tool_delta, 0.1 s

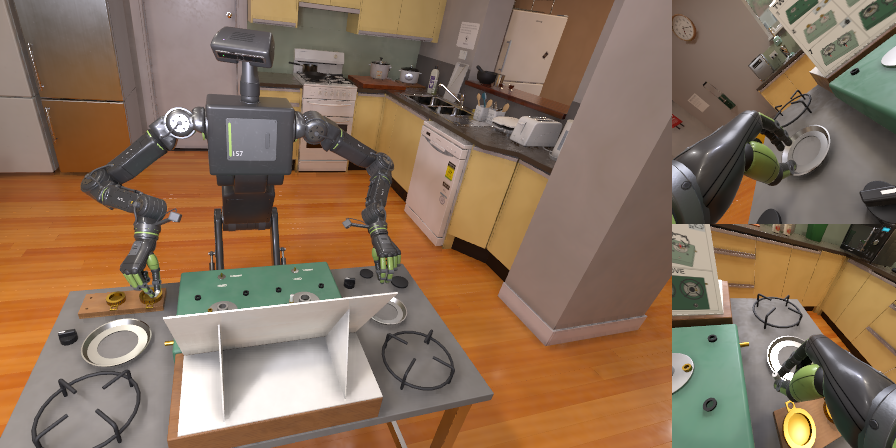R -409 696 769, 35 92 -16, -37 -2 -93, 0, tips 14 37 125, 16 56 126, 6 43 69, -10 41 62, -22 40 56. L 227 720 941, 12 90 -41, -24 43 87, 21, tips 15 -29 125, 23 -65 126, 6 -65 125, -10 -40 66, -21 -39 60. Camera 799, 5 50 87, 99 -11 0

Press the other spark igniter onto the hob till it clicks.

R535491509500519496500t501506498i501494497m500500500r500500500l500500500 L500500500500500500499t500500500i500499500m500500500r500500500l501500499
